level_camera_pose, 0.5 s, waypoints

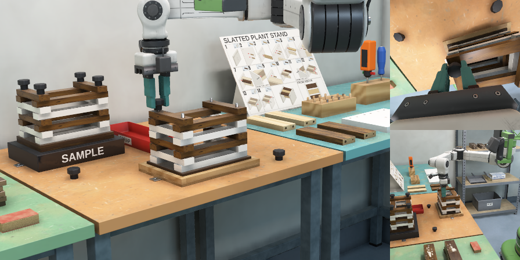R -100 302 1566, 0 100 0, 83 0 55, 28. Base. Camera 1280, -1 23 97, 100 3 0
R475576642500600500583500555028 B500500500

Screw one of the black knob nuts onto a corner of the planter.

R475576642500600500587500450000
